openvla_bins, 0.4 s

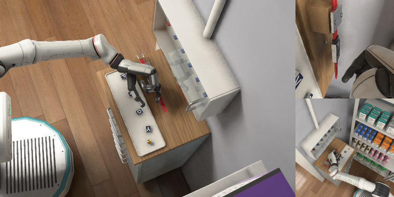R 6 8 1354, 27 94 19, 95 -29 11, 22, tips 21 36 176, 22 97 178, 9 62 99, -14 57 92, -31 56 82. Base. Camera 1361, 4 -34 -94

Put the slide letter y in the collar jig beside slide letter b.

130 173 113 128 138 158 40 128 128 128 128 128 128 128 128 130 128 128 129 129 128 130 128 128 128
